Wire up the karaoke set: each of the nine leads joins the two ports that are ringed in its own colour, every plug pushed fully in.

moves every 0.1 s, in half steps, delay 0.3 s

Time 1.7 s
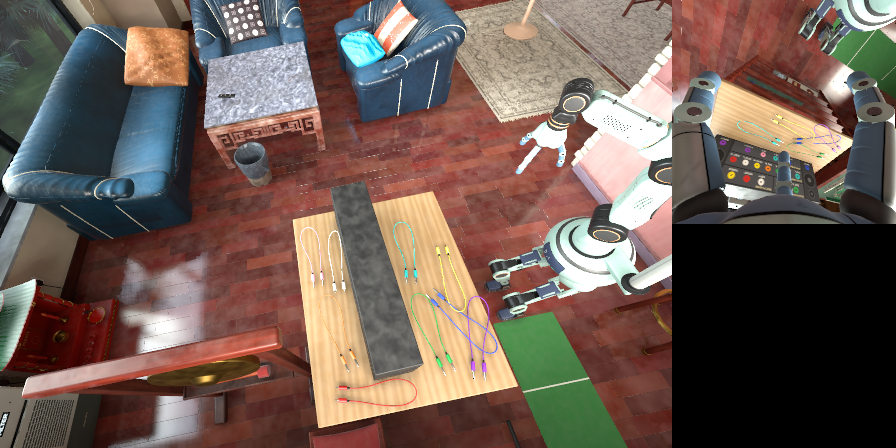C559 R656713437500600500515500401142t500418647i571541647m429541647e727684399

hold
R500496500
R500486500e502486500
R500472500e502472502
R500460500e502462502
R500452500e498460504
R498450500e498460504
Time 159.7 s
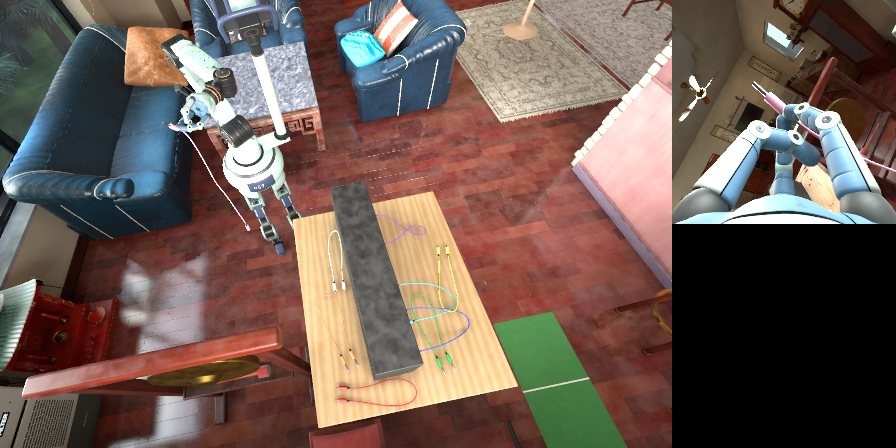C559 R360654442461494408498600495012t500528599i506504646m493504646e323659560

B500504498
B499505498
B499506498
B499507497
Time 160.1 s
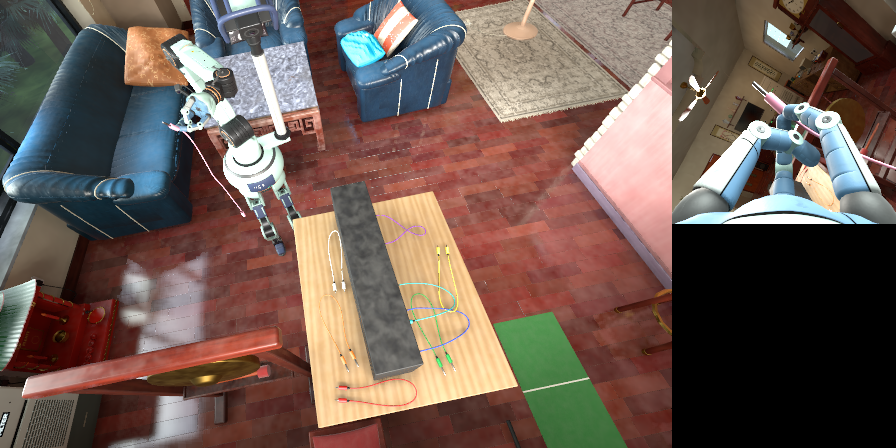C559 R360654442461494408498600495012t500528599i506504646m493504646e324659561

B499509497
B499510496
B499511496
B499512495
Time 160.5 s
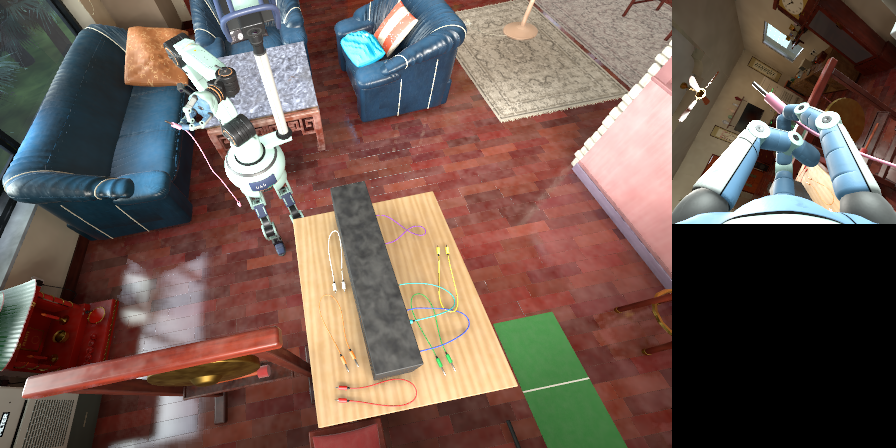C559 R362654444460494409498600495012t500528599i506504646m493504646e327659563

B498513495
B498514494
B498516494
B498517493
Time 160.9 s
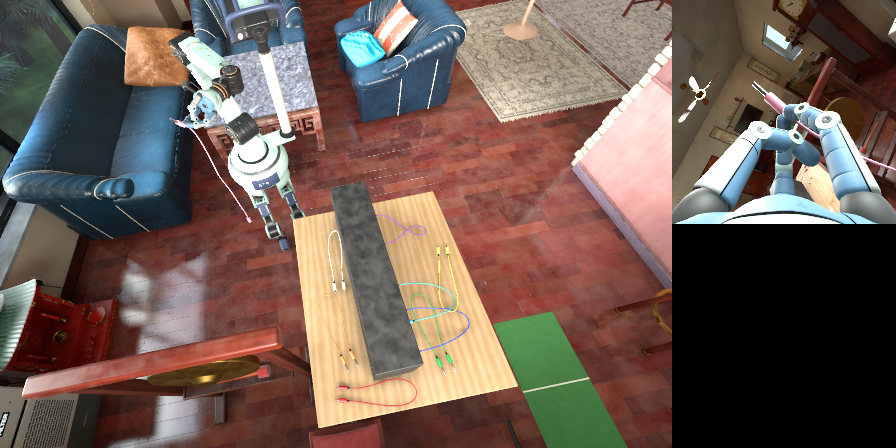C559 R365654446459494409498600495012t500528599i506504646m493504646e332659566

R502500501 B498518493
B498518493
B498519493
B498521492
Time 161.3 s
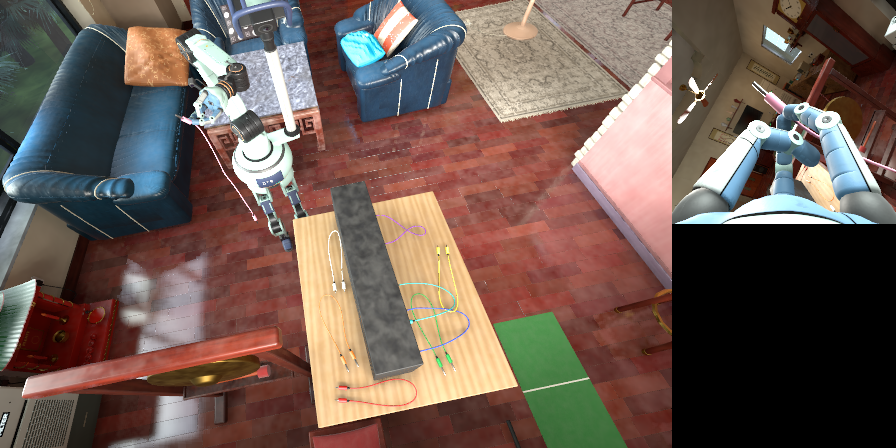C559 R370654450457494410497600495012t500528599i506504646m493504646e339659570

B498522491
B497524490
B497524490
B497525490
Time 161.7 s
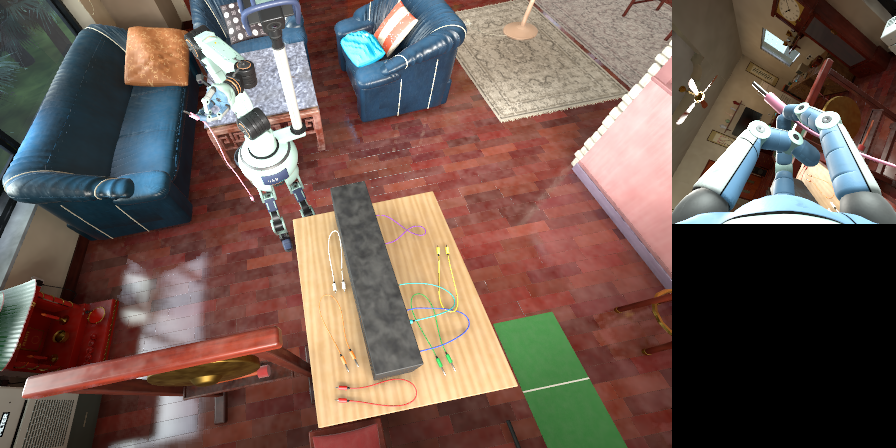C559 R376654454455494411497600495012t500528599i506504646m493504646e348659575

B497526490
B497527490
B497528489
B497529489
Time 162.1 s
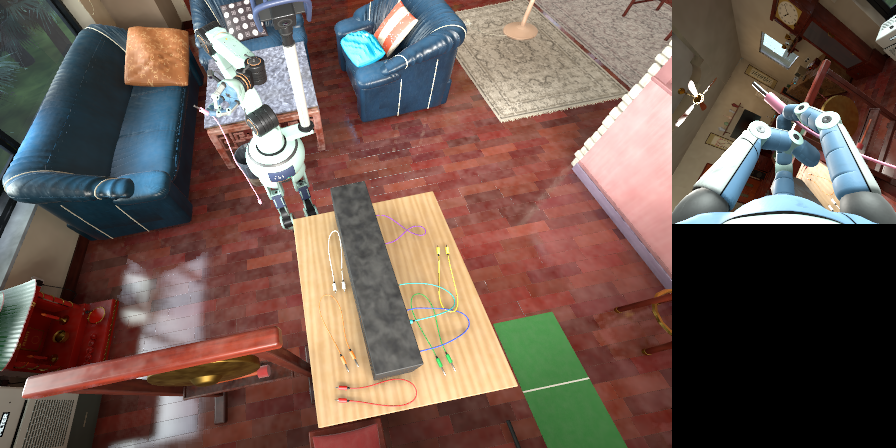C559 R383654459452494412497600495012t500528599i506504646m493504646e359659581

B497530489
B497530488
B497531487
B497532487
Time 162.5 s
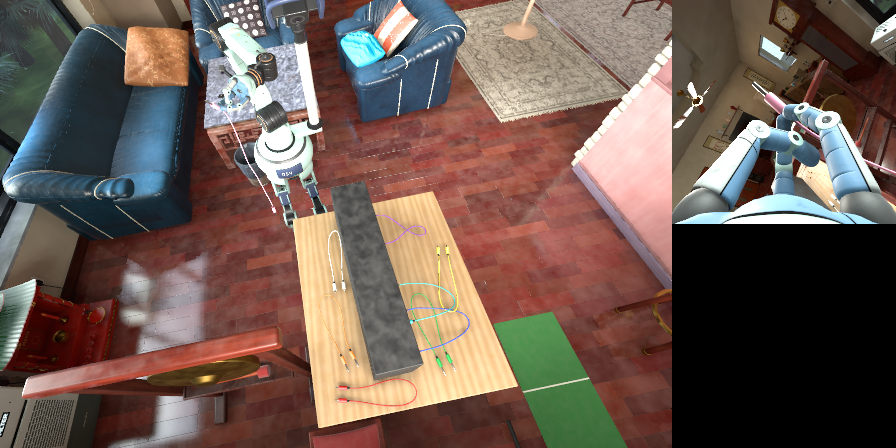C559 R392654465449494414497600495012t500528599i506504646m493504646e372659588

B497533487
B496533487
B496534487
B496535487
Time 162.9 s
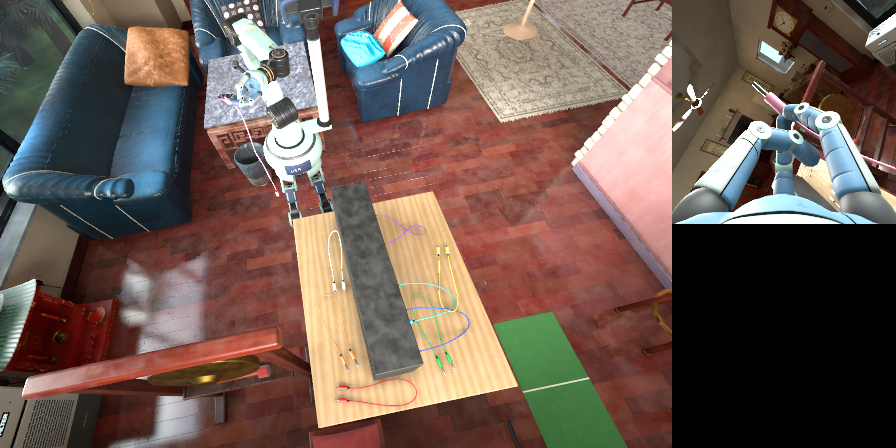C559 R401654471446494416497600495012t500528599i506504646m493504646e387659594

B496536486
B496536486
B496537485
B496538485
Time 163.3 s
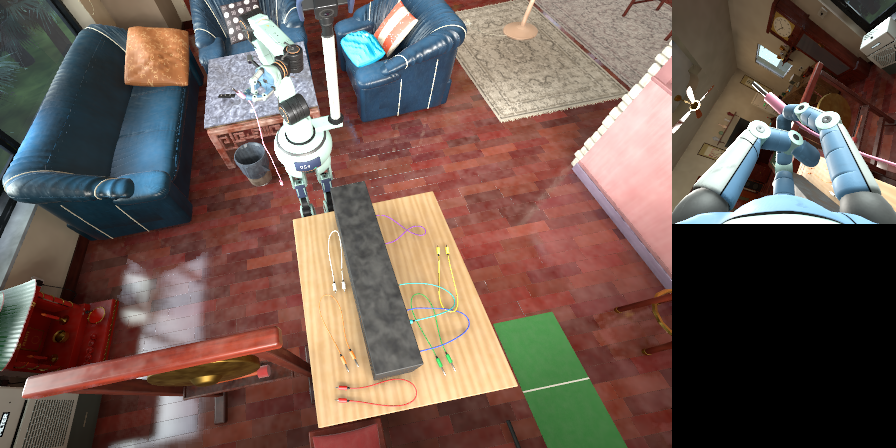C559 R412654477443494418497600495012t500528599i506504646m493504646e403659601

B496538485
B496538485
B496538485
B496539485
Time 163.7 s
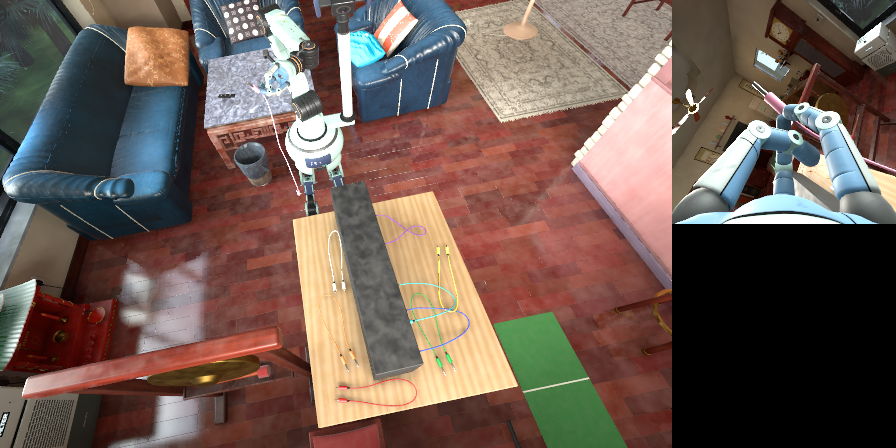C559 R424654483439494421496600495012t500528599i506504646m493504646e421659607

B496539485
B496540485
B496540484
B496540484
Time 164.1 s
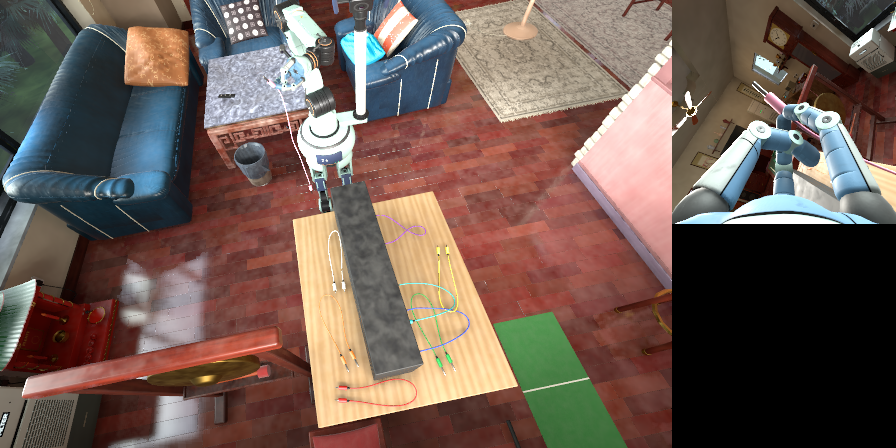C559 R437654488435494424496600495012t500528599i506504646m493504646e440659612

B496540484
B496541484
B496541484
B496541484
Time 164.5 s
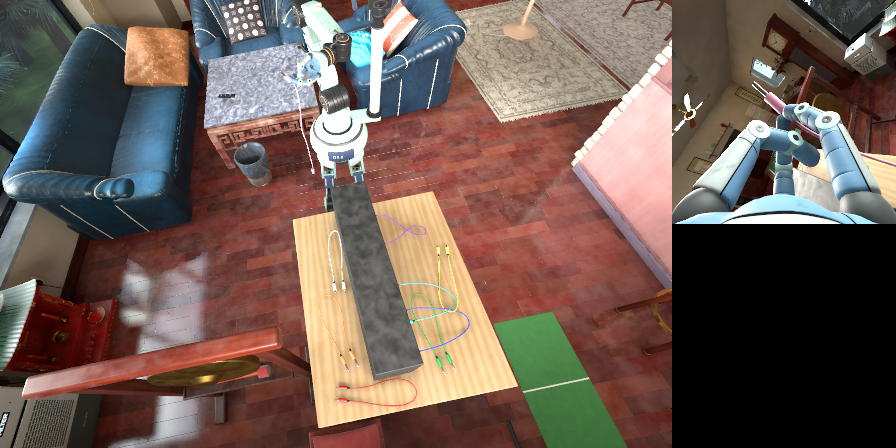C559 R451654493432494427496600496012t500528599i506504646m493504646e460659617

B496541484
B496541484
B495541484
B495541484
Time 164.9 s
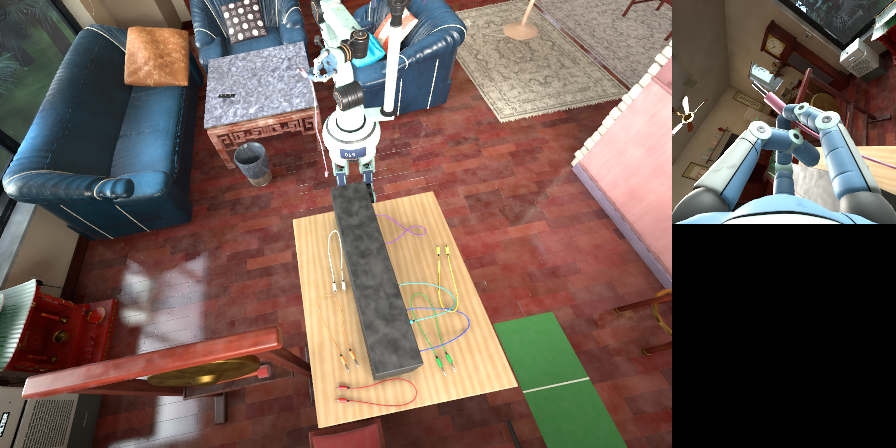C559 R465654498428494431496600496012t500528599i506504646m493504646e480659621

B496541484
B496541484
B496541484
B496541484
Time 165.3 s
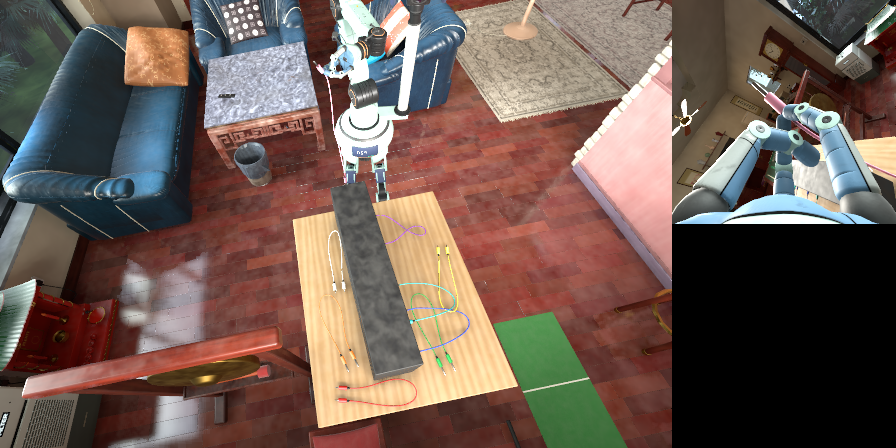C559 R479654502425494434496600496012t500528599i506504646m493504646e500659624

B496540484
B496540484
B496539485
B496539485
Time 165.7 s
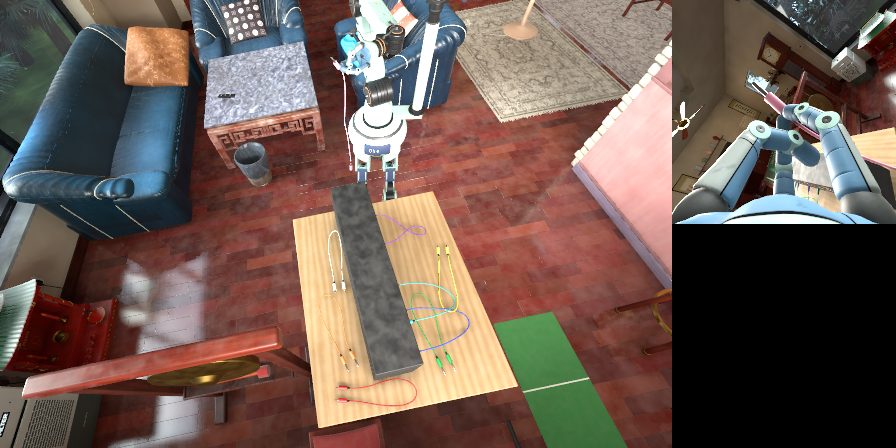C559 R494654505422494438495600496012t500528599i506504646m493504646e521659626

B496539484
B496539484
B496539485
B496538486
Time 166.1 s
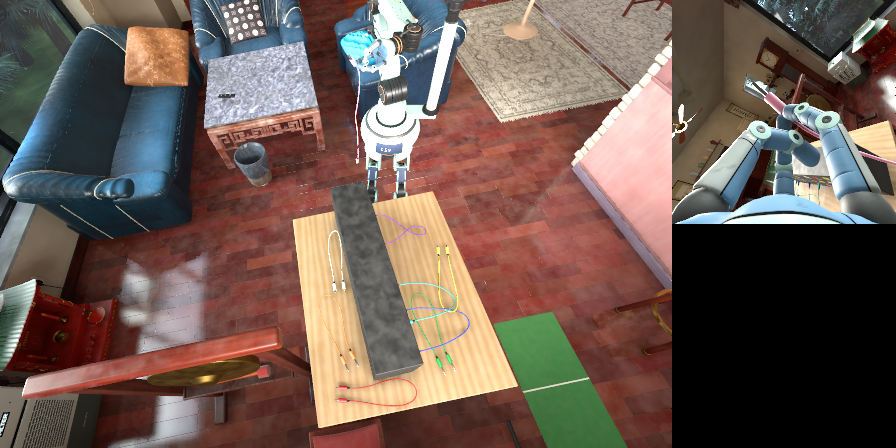C559 R508654507419494442495600497012t500528599i506504646m493504646e541659627

B496537486
B496536486
B496536485
B496536486
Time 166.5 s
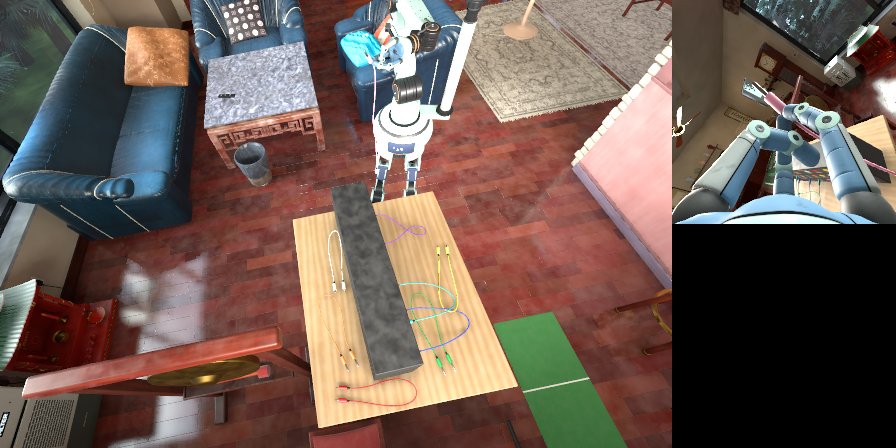C559 R522654508416494446495600497012t500528599i506504646m493504646e560659627

B496535486
B496534487
B497533487
B497533487
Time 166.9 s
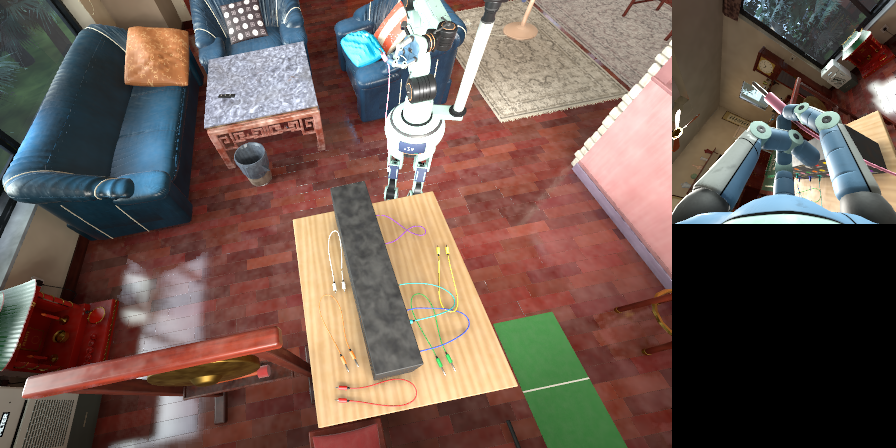C559 R535654509414494449495600497012t500528599i506504646m493504646e578659626

B497532487
B496531488
B496530488
B497530488
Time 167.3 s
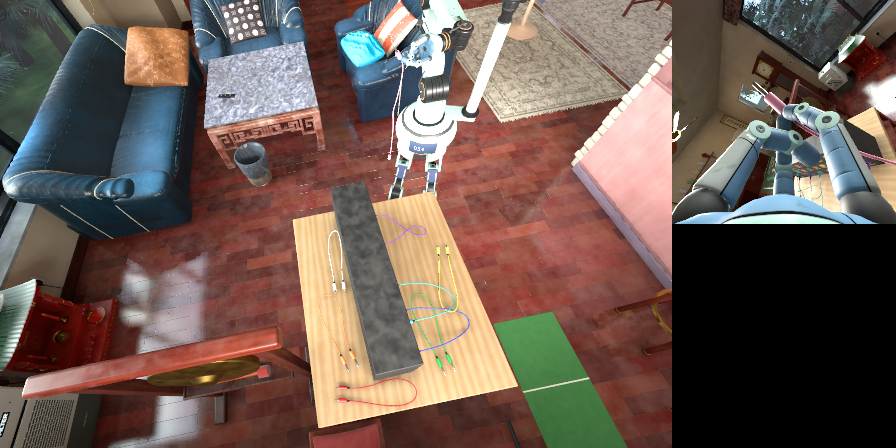C559 R547654510412494453495600497012t500528599i506504646m493504646e594659624

B497529489
B497528489
B497527490
B497526490
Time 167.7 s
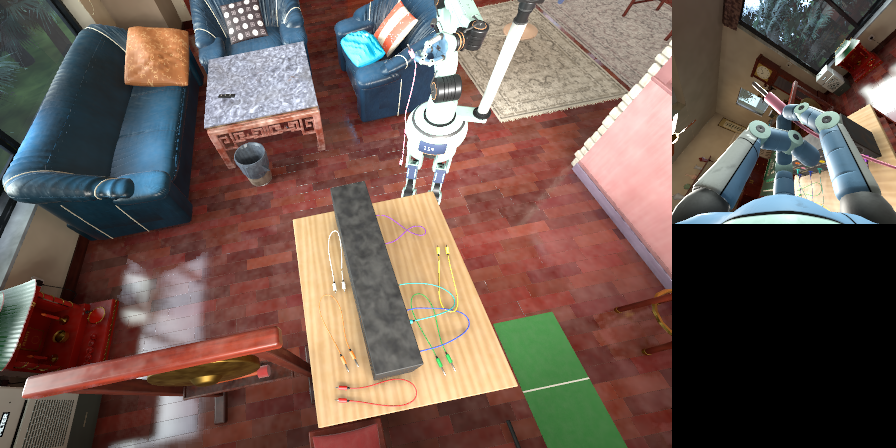C559 R558654510410494456495600497012t500528599i506504646m493504646e609659623

B497525490
B498523490
B498523491
B498522492
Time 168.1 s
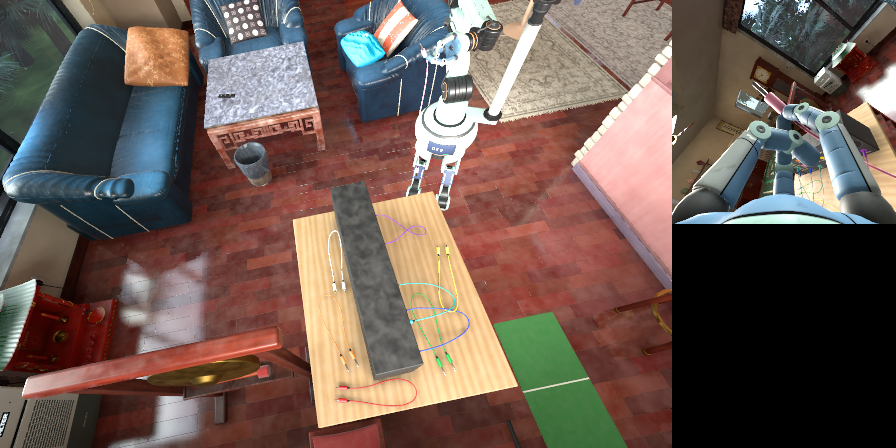C559 R567654509409494459495600498012t500528599i506504646m493504646e622659621

B498521492
B498520492
B497518493
B498517493
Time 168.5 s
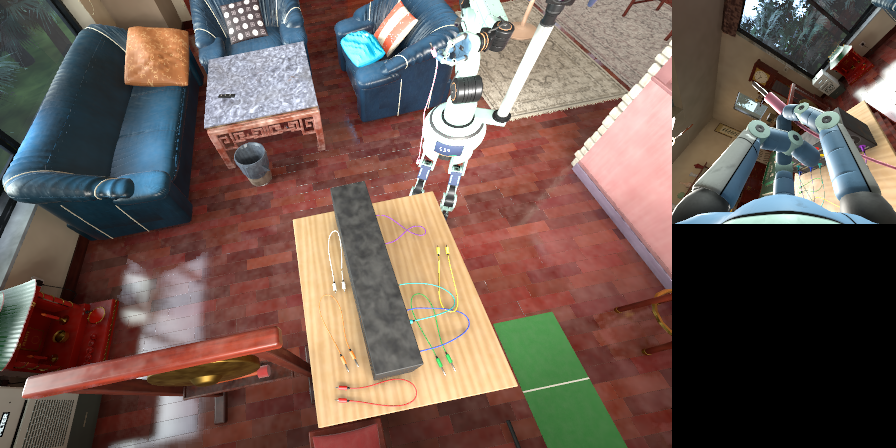C559 R576654508408494462495600498012t500528599i506504646m493504646e633659618

B498517493
B498516494
B498514495
B499513495
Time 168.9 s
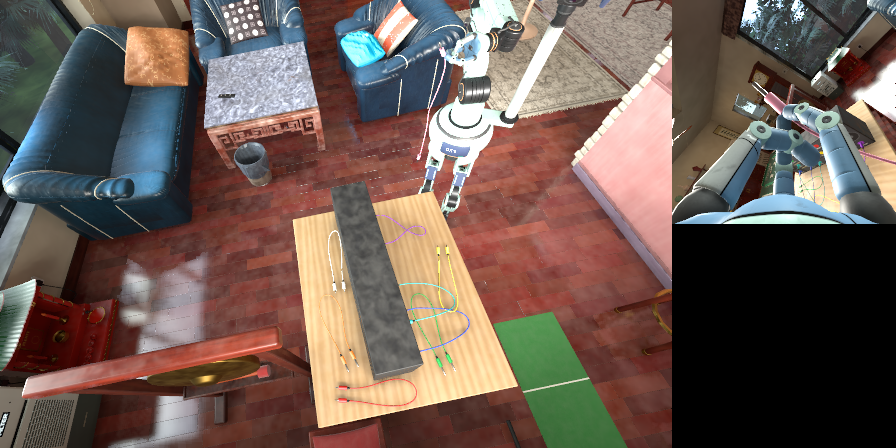C559 R582654508407494464495600498012t500528599i506504646m493504646e642659616

B499512495
B499511496
B499509496
B499508497
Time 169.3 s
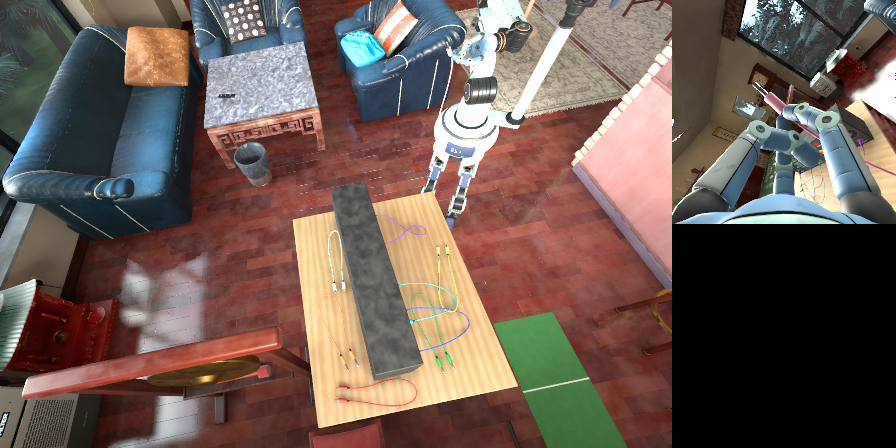C559 R587654507406494465494600498012t500528599i506504646m493504646e648659615

B499507497
B499506498
B499505498
hold
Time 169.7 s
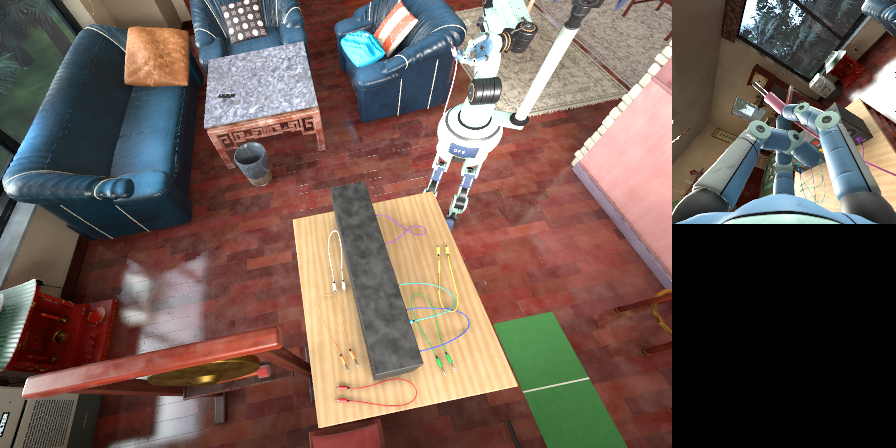C559 R590654507406494466494600498012t500528599i506504646m493504646e652659614

B500502499
hold
B501501499
B501503497
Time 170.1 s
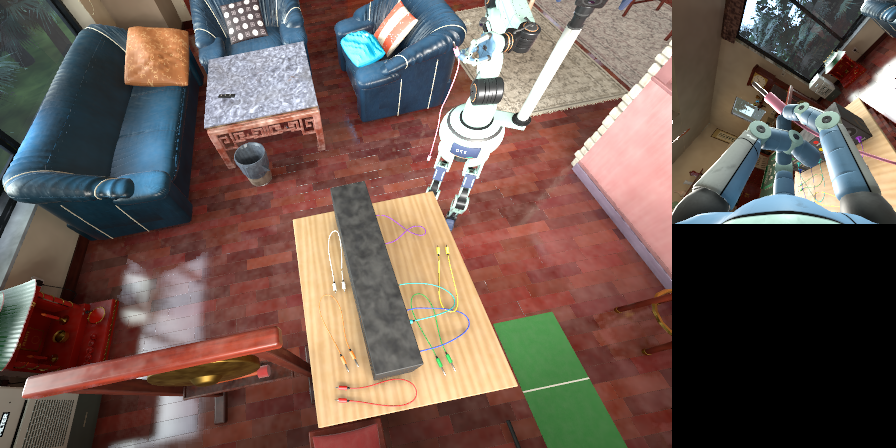C559 R592654507406494467494600498012t500528599i506504646m493504646e654659613

B502506495
B504509492
B505511490
B506513487
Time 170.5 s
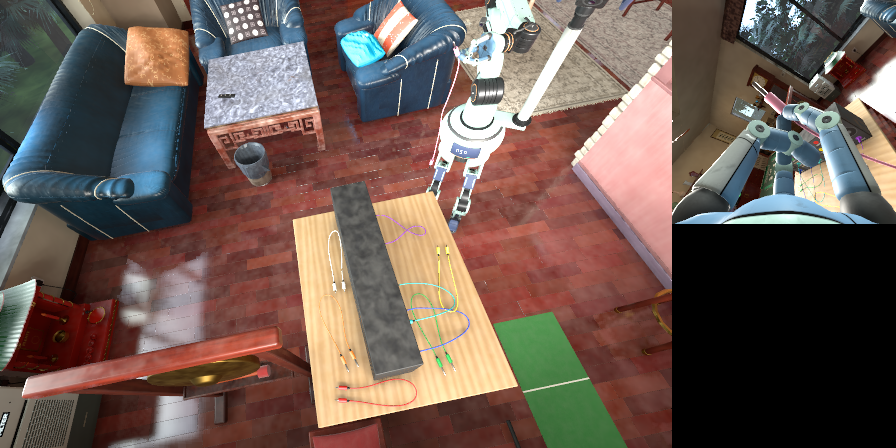C559 R592654506406494467495600498012t500528599i506504646m493504646e656659612

B508515485
B509518483
B510520481
B511523479
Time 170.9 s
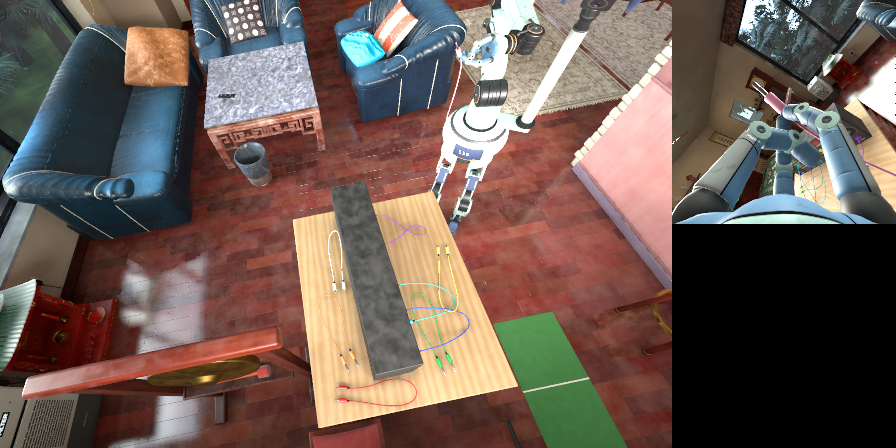C559 R594654504405494471494600498012t500528599i506504646m493504646e662659608

B512525477
B512526475
B513528473
B515529471
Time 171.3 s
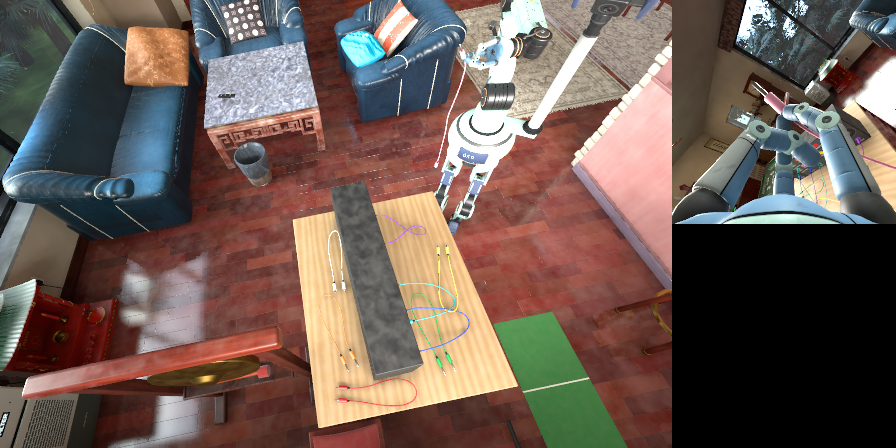C559 R597654500403494476494600499012t500528599i506504646m493504646e671659599

B516531470
B516533469
B517535467
B517535466
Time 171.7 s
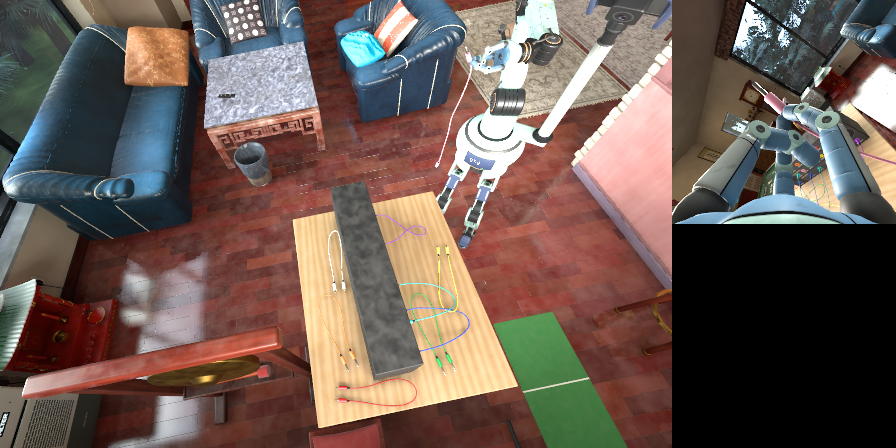C559 R601654495401494485494600499012t500528599i506504646m493504646e684659586

B518536465
B519537464
B519538464
B519538464
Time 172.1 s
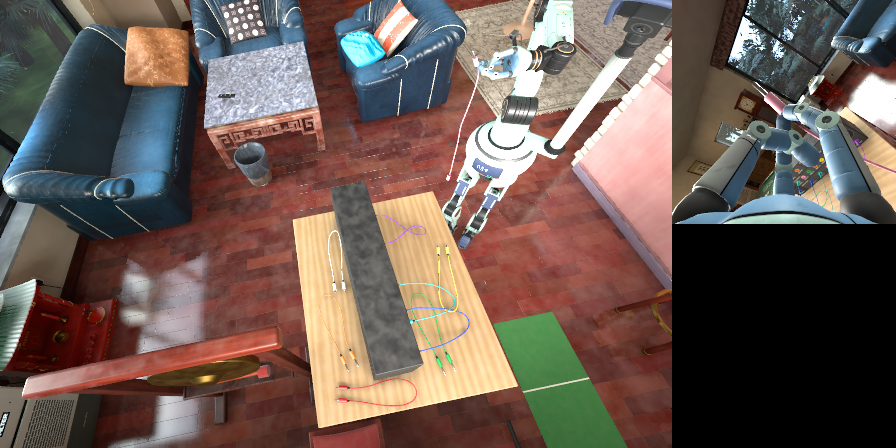C559 R605654487400494495494600500012t500528599i506504646m493504646e697659569

B519538463
B519538463
B520539462
B520539462
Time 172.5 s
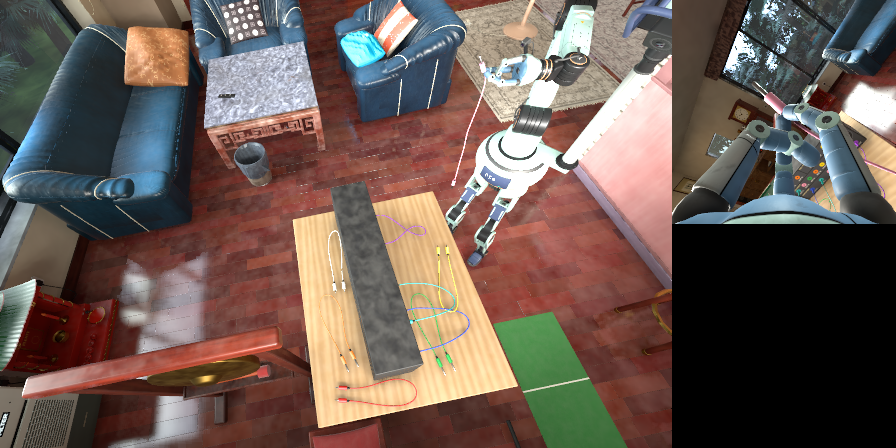C559 R609654478400494506494600500012t500528599i506504646m493504646e709659550

B519539463
B519538464
B518537465
B518536465
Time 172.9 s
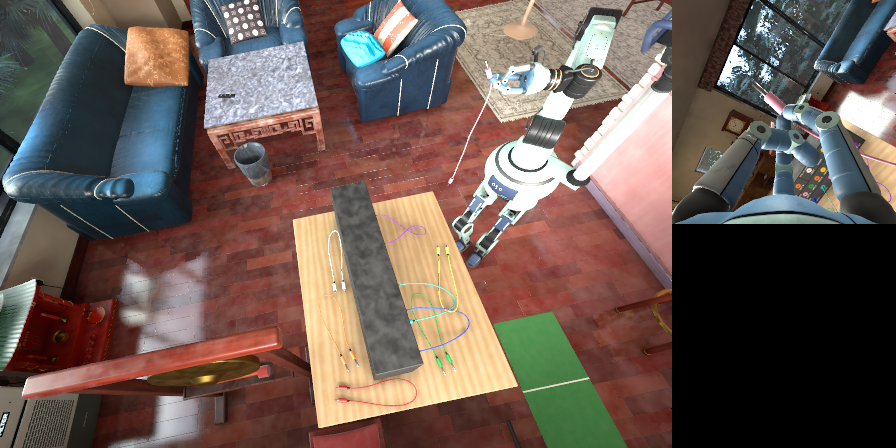C559 R611654469402494518494600501012t500528599i506504646m493504646e719659528

B518535466
B517534467
B516534468
B516533469
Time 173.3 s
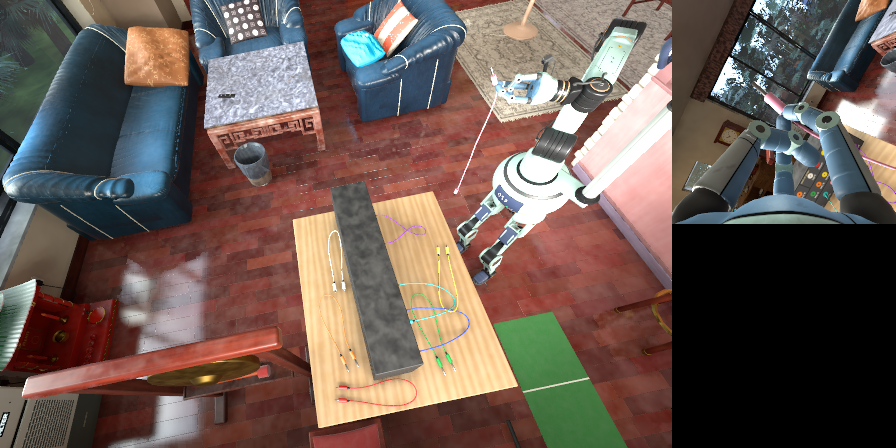C559 R613654460404494528494600502012t500528599i506504646m493504646e726659507

B515531470
B514529472
B514527474
B513525476
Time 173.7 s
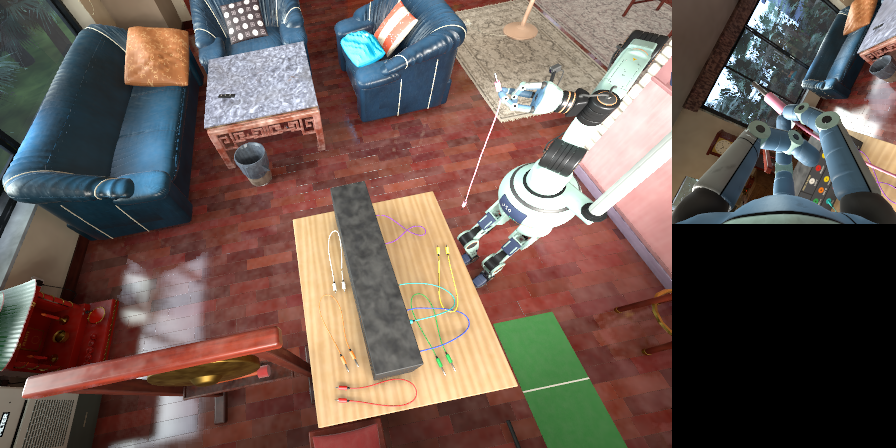C559 R613654452407494537494600502012t500528599i506504646m493504646e731659488

B511523477
B510521479
B509519482
B508517484
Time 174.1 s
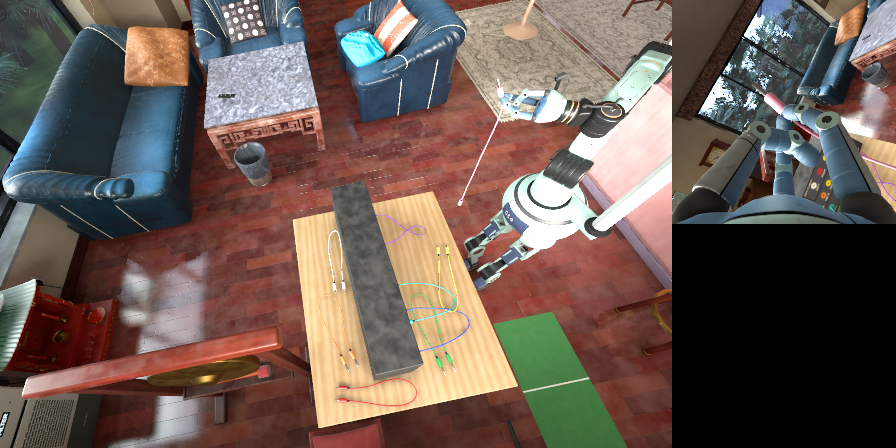C559 R613654445411494545495600503012t500528599i506504646m493504646e733659473

B507515486
B506512489
B504510491
B503507493
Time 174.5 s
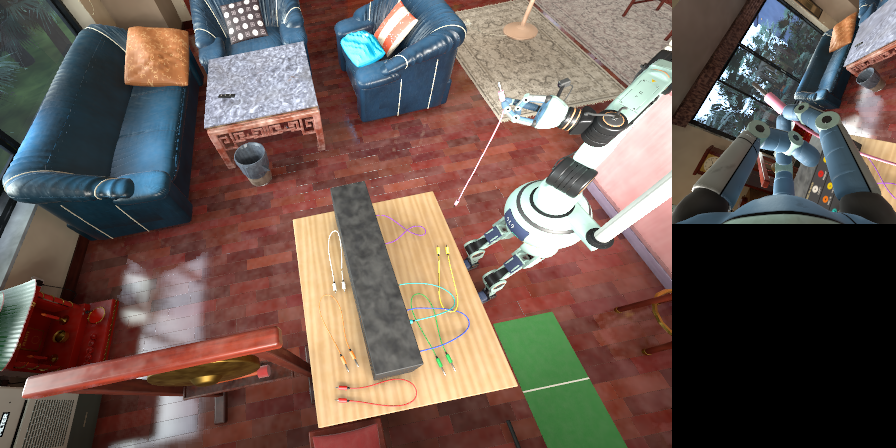C559 R612654441413494550495600503012t500528599i506504646m493504646e734659463

B502505496
hold
hold
hold
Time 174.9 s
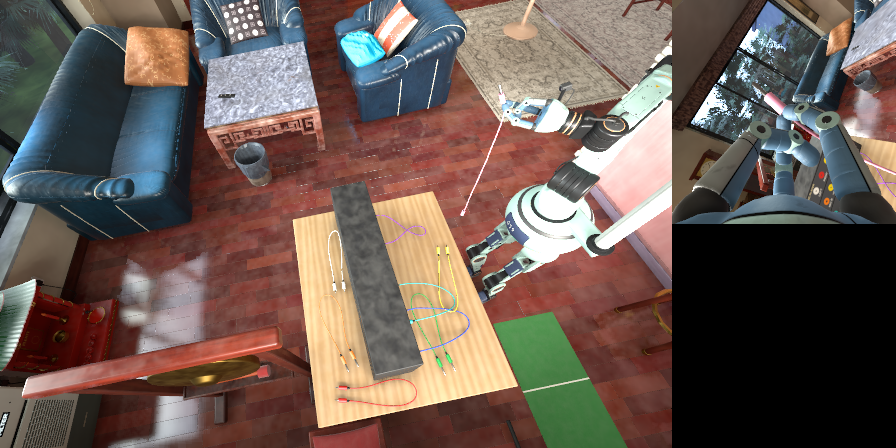C559 R612654439415494552495600503012t500528599i506504646m493504646e734659458

hold
hold
hold
hold
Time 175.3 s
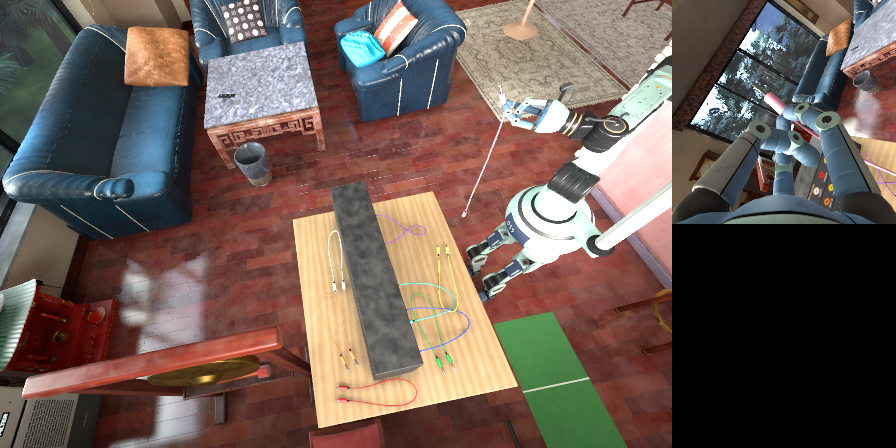C559 R612654439415494552495600503012t500528599i506504646m493504646e734659458

hold
hold
hold
hold
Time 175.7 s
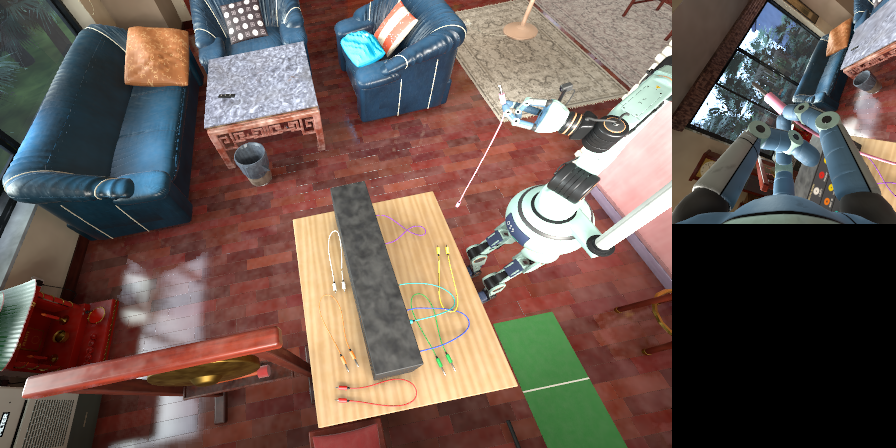C559 R612654438415494552495600503012t500528599i506504646m493504646e734659458

hold
hold
hold
hold
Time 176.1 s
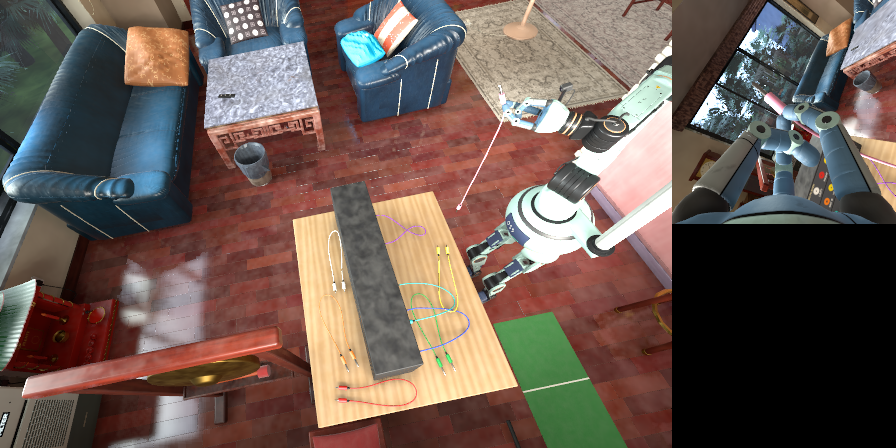C559 R612654438415494552495600503012t500528599i506504646m493504646e734659458

hold
hold
hold
hold
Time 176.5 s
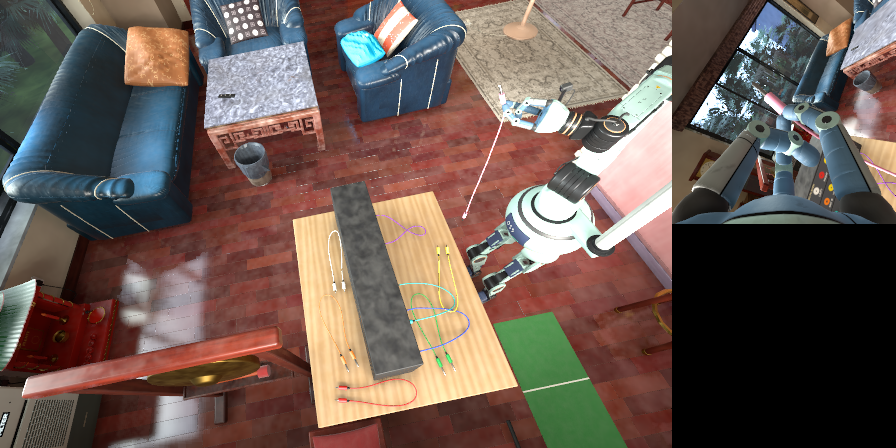C559 R612654438415494552495600503012t500528599i506504646m493504646e734659458

hold
hold
hold
hold
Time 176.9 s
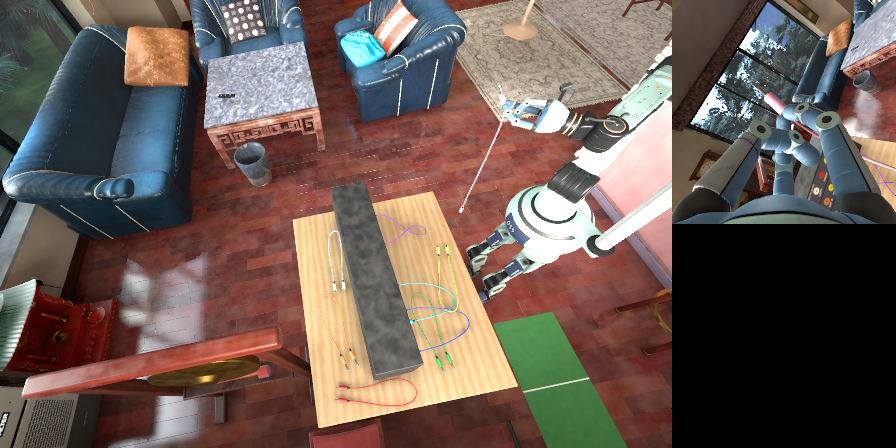C559 R612654438415494552495600503012t500528599i506504646m493504646e734659458

hold
hold
hold
hold
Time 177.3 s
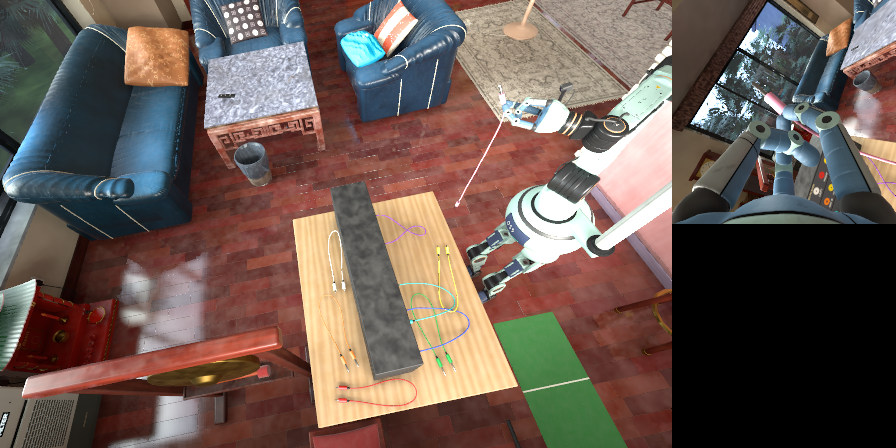C559 R612654438415494552495600503012t500528599i506504646m493504646e734659458

hold
hold
hold
hold
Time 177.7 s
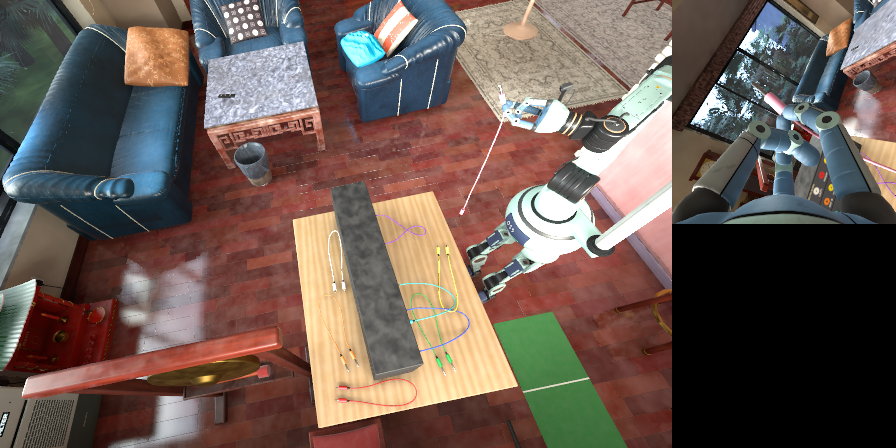C559 R612654438415494552495600503012t500528599i506504646m493504646e734659458

hold
hold
hold
hold
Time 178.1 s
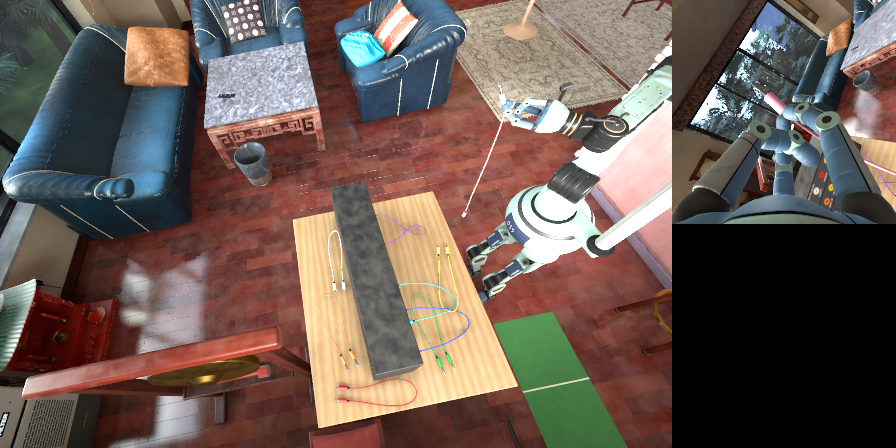C559 R612654438415494552495600503012t500528599i506504646m493504646e734659458

hold
hold
hold
hold
